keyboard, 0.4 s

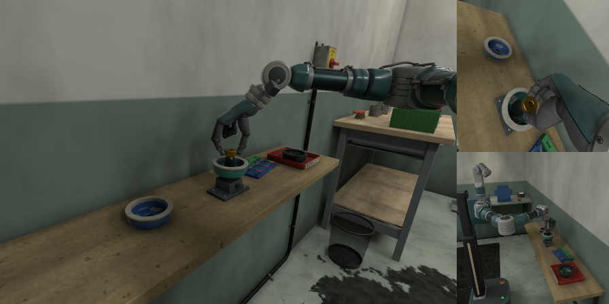R 17 192 613, 2 100 0, -100 2 4, 27, tips 15 26 124, 25 69 126, 6 67 125, -10 43 56, -22 42 51. Base. Camera 1165, 2 31 95, 100 -5 0

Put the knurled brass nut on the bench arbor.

> i1 e38 x15
